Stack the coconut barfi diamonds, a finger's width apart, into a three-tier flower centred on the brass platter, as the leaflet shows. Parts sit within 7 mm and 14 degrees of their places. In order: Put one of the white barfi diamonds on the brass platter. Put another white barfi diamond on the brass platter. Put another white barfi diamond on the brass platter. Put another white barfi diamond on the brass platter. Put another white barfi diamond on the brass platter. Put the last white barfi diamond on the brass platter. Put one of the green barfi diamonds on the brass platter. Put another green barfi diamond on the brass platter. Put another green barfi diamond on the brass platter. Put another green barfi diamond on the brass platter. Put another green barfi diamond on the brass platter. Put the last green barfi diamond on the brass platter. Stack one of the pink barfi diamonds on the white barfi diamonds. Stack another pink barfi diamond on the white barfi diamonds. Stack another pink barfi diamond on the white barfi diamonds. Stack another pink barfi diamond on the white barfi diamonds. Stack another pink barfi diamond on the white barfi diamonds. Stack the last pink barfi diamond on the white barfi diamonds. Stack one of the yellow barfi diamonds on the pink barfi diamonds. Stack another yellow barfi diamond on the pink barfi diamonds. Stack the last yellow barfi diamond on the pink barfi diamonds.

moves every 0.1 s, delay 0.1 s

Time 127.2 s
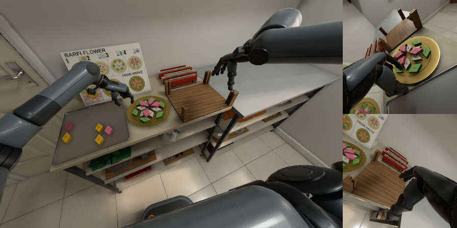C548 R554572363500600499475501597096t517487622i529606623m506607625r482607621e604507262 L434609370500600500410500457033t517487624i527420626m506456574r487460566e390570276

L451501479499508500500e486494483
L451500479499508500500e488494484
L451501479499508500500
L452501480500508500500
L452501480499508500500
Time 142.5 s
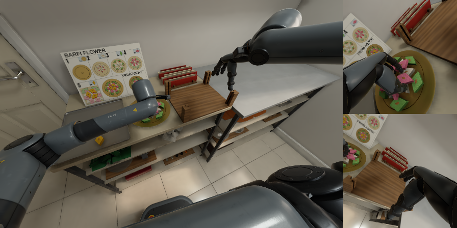C548 R554572363500600499475501597096t517487622i529606623m506607625r482607621e604507262 L475614364500600500513500401023t516481624i526428625m506455566r487458559e405580285

L464486485499505500500m500501507r500501505e467492477
L454492482500507500500t500501500m500500505r500501504e461491468
L451497480500508500500e461492461
L451500480499509500500r500500502e464491458
L453501481499508500500e468488457
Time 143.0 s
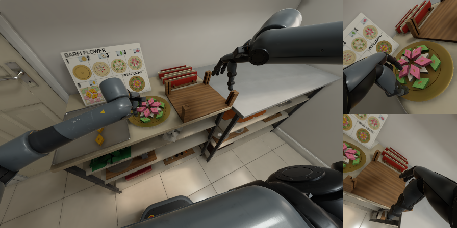C548 R554572363500600499475501597096t517487622i529606623m506607625r482607621e604507262 L453609356500600500501500400032t517487624i526421625m506456574r487460566e389576272

L452501481500508500500
L452500480500508500500
L452501480499508500500
L452501481499508500500
L452500481499508500500
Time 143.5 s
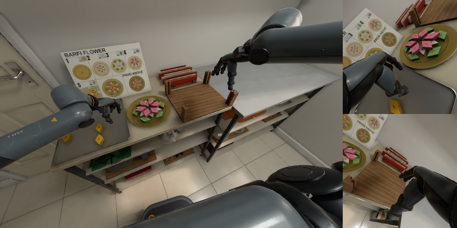C548 R554572363500600499475501597096t517487622i529606623m506607625r482607621e604507262 L427609345500600500485500401032t517487624i526421625m506456574r487460567e374567247

L451500481500508500500
L452501481500508500500
L451501480499508500500
L452500481499508500500
L452501481500508500500
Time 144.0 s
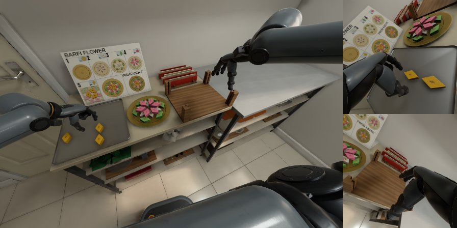C548 R554572363500600499475501597096t517487622i529606623m506607625r482607621e604507262 L402610336500600500471500404032t517487624i526421625m506456574r487460567e370550227

L452503481499508500500
L453505481499508500500
L463510485499506500500
L474513490500503500500
L486511494
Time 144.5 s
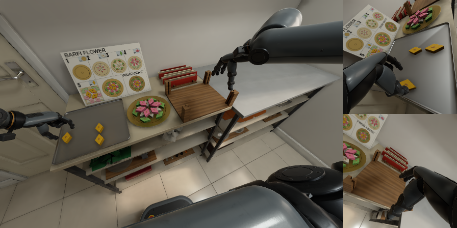C548 R554572363500600499475501597096t517487622i529606623m506607625r482607621e604507262 L376613326500600500458500409032t517487624i526421625m506456574r487460567e372541219

L495507497
L500503499499501500500
hold
L501500501500500500500
hold
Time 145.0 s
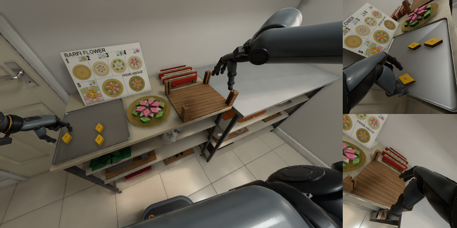C548 R554572363500600499475501597096t517487622i529606623m506607625r482607621e604507262 L373616325500600500456500410032t517487624i526421625m506456574r487460567e372543219

Lt500497500i500503500
L501503501t500495500i499505500
L501507502t500495500i499506500
L500510502t500496500i499506500
L500511501t500496500i499507500
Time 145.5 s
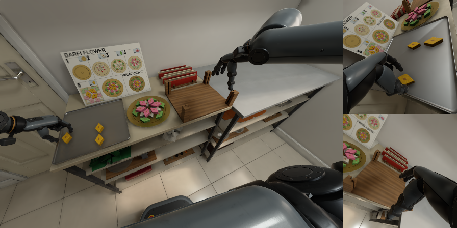C548 R554572363500600499475501597096t517487622i529606623m506607625r482607621e604507262 L374618325500600500457500410025t517483624i526426625m506456574r487460567e372544220

L500508500t500496500i499507500
L500505500t500496500i499507500
Lt500495500i499507500
Lt500495500
Lt501496499i500505498
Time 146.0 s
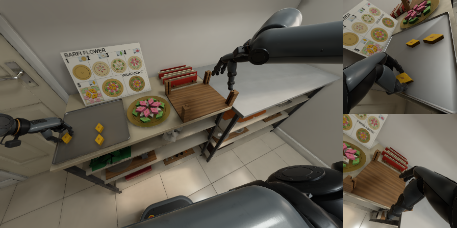C548 R554572363500600499475501597096t517487622i529606623m506607625r482607621e604507262 L374621326500600500457500410016t516478624i525435626m506456574r487460567e371546221

L500499499t501493498i499508497m500500497r500500497
L500491500
L501482501t501491499i499509498m500500497r500500497
L506476503500503500500t501491499m500500497r500500497
L512475505500506500500
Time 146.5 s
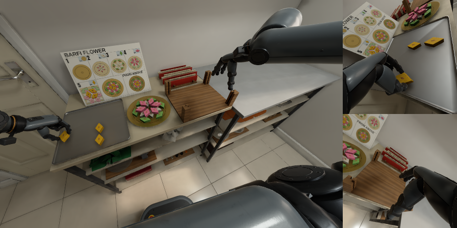C548 R554572363500600499475501597096t517487622i529606623m506607625r482607621e604507262 L374616326500600500456500410015t516478624i525436625m506456571r487460563e372544220

L523479510500509500500m500500497r500500497e499501508
L533485515500512500500e497510515
L542492519500514500500m500500497r500499498e496520521
L548496522500514499500e497523527
L549498523500513499500
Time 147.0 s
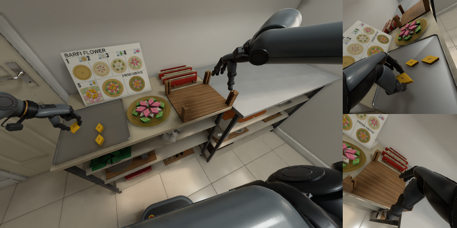C548 R554572363500600499475501597096t517487622i529606623m506607625r482607621e604507262 L391608333500600500438500421015t516478624i525436626m506456567r487459560e371548226

L550498522500513500500t502492499m500499499r500499499
L549498521500513500500
L549497522500513500500
L549497523500513500500
L549497523500513500500
